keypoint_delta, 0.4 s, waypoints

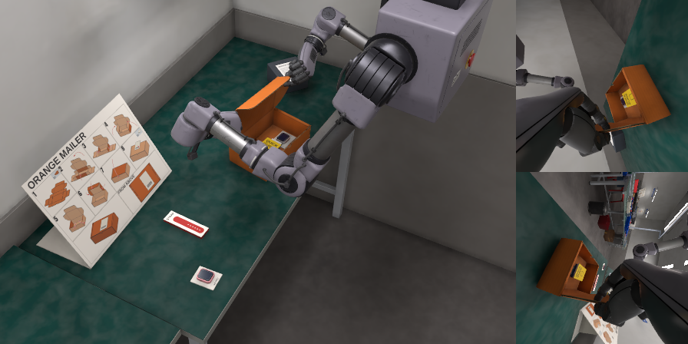R 89 1155 1567, -83 53 -19, 25 6 -97, 0, tips 15 40 123, 21 53 125, 5 44 70, -11 40 62, -27 37 56. L -89 1155 1340, -1 52 85, -100 -6 3, 0, tips 15 -38 123, 21 -52 124, 5 -44 70, -11 -40 63, -27 -38 56. Base. Camera 2112, 0 71 70, 100 0 0

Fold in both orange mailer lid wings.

R522513454491485547481483537t502512496i499485493m500500496r500501496l500500497 L549512492454485499454483509t502488496i499513494m500500495r500499496l500500497 B500500500
